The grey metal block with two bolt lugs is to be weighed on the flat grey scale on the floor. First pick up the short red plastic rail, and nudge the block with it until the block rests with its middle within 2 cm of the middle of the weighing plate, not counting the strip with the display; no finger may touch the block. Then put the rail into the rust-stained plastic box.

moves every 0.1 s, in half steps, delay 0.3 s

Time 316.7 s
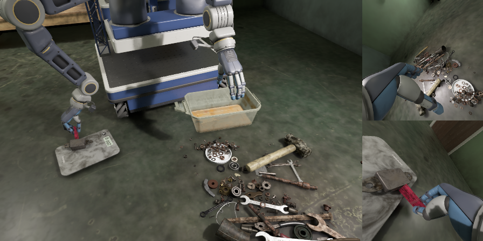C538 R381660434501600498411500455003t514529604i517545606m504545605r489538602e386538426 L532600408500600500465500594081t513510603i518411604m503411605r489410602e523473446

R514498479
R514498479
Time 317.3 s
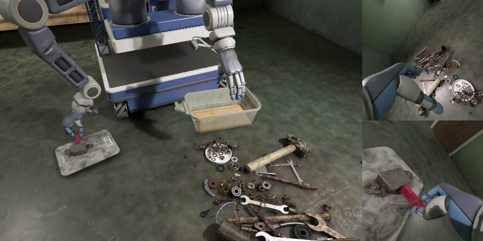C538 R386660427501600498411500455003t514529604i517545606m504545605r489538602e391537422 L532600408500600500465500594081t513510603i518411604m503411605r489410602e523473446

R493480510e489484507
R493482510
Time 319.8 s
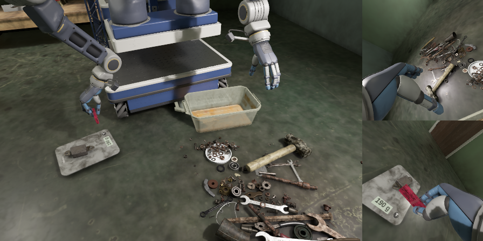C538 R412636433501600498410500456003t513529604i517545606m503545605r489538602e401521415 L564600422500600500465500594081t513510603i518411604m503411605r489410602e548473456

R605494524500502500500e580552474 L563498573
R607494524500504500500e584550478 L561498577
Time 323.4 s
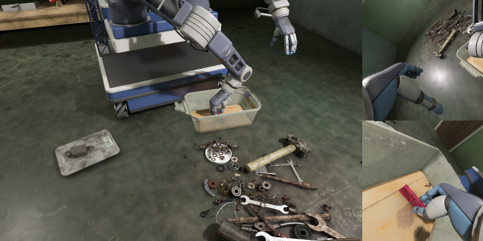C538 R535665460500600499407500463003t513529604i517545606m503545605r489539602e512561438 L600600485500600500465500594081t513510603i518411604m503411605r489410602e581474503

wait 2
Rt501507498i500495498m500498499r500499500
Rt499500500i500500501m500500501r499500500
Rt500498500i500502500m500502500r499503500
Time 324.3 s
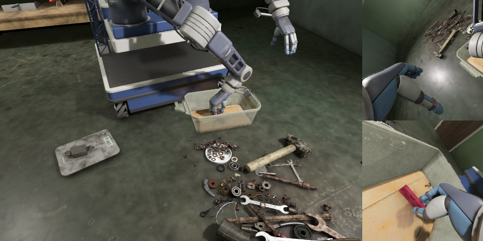C538 R535665460500600499407500463006t513527604i517546606m503546606r489539602e512561438 L600600485500600500465500594081t513510603i518411604m503411605r489410602e581473503

Rm500512499r502510500
Ri500504500m500505500r501507500
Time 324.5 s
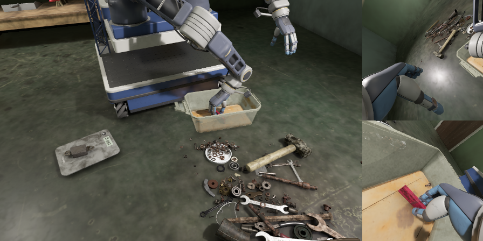C538 R535665460500600500407500463014t513524604i517550606m503550606r489545603e512561438 L600600485500600500465500594081t513510603i518411604m503411605r489410602e581473503

Rm500502500
hold
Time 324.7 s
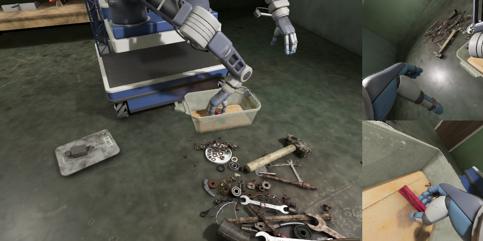C538 R535665460500600500407500463036t513513604i517562605m503562605r488559603e512561438 L600600485500600500465500594081t513510603i518411604m503411605r489410602e580473503

Ri500499500m500499500
hold
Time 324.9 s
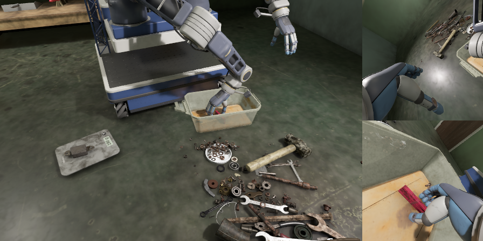C538 R535665460500600500407500463041t513513604i517567605m503567605r490563603e512561438 L600600485500600500465500594081t513510603i518411604m503411605r489410602e580473503

hold
R500490500
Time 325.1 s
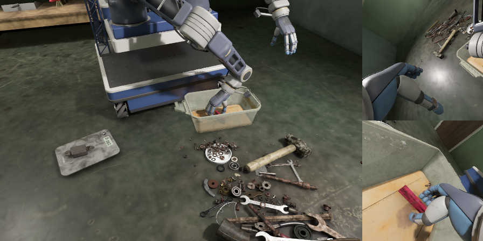C538 R535665460500600500407500463041t513513604i517566605m503566605r489566602e512561438 L600600485500600500465500594081t513510603i518411604m503411605r489410602e580473503

R500478500
R500458500
R500438500
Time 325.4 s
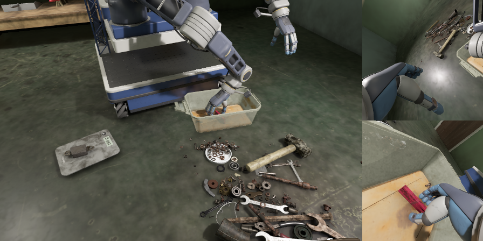C538 R535665460500600500407500463041t513513604i517566605m503566605r489566602e512561438 L600600485500600500465500594081t513510603i518411604m503411605r489410602e580473503

R500420500
R498408500
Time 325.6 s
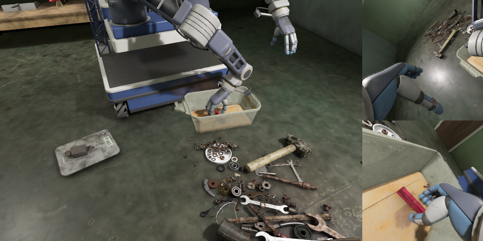C538 R535662460500600500407500463041t513513604i517566605m503566605r489566602e512560438 L600600485500600500465500594081t513510603i518411604m503411605r489410602e580473503

R494402504e492434471
R483400507e484434469
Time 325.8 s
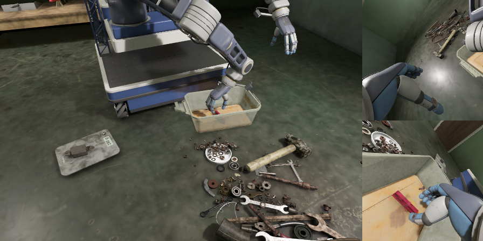C538 R535654460500600499407500463041t513513604i517566605m503566605r489566602e512555435 L600600485500600500465500594081t513510603i518411604m503411605r489410602e581473503

R473410510e480440470
R463428513
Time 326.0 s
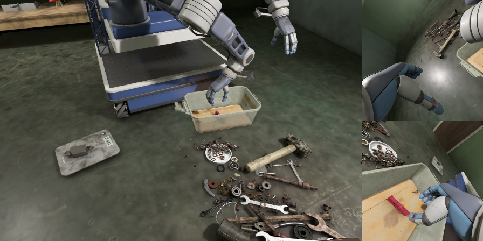C538 R534644460500600499407500463041t513513604i517566605m503566605r489566602e512547432 L600600485500600500465500594081t513510603i518411604m503411605r489410602e580473503

R465448513
R473464510
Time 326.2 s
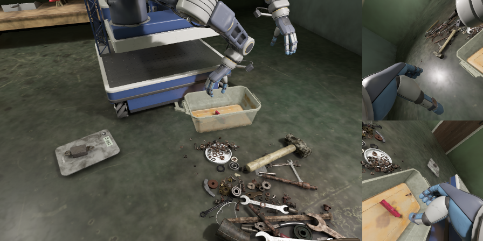C538 R532633461500600499407500463041t513513604i517566605m503566605r489566602e510540429 L600600485500600500465500594081t513510603i518411604m503411605r489410602e580474503

R483480507
R494492504
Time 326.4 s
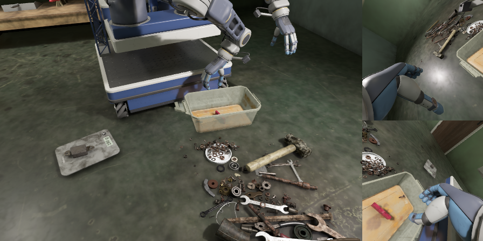C538 R528626462500600499407500463041t513513604i517566605m503566605r489566602e508534426 L600600485500600500465500594081t513510603i518411604m503411605r489410602e580473503

hold
hold
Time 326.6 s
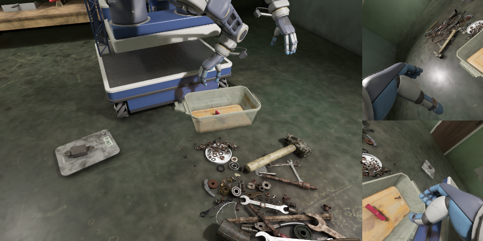C538 R525623463500600499407500463041t513513604i517566605m503566605r489566602e507531425 L600600485500600500465500594081t513510603i518411604m503411605r489410602e580473503

hold
hold
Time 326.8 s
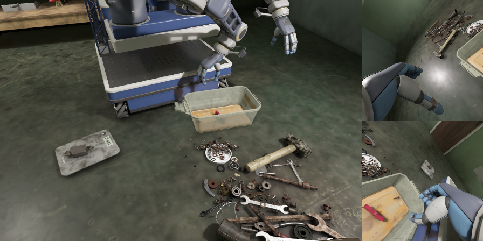C538 R525623463500600499407500463041t513513604i517566605m503566605r489566602e507530424 L600600485500600500465500594081t513510603i518411604m503411605r489410602e580473503

hold
hold
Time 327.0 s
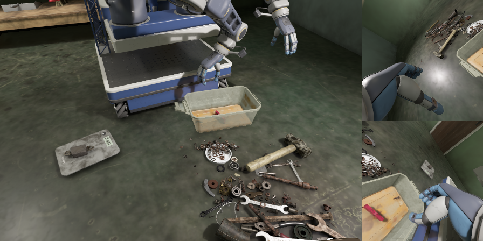C538 R525623463500600500407500463041t513513604i517566605m503566605r489566602e507530424 L600600485500600500465500594081t513510603i518411604m503411605r489410602e580473503

hold
hold
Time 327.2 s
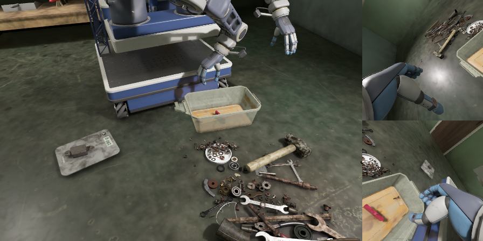C538 R525623463500600500407500463041t513513604i517566605m503566605r489566602e507530425 L600600485500600500465500594081t513510603i518411604m503411605r489410602e580473503

hold
hold
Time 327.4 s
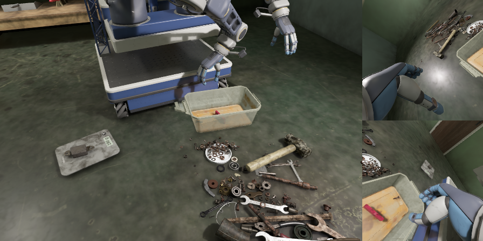C538 R525623463500600500407500463041t513513604i517566605m503566605r489566602e507530425 L600600485500600500465500594081t513510603i518411604m503411605r489410602e580473503

done
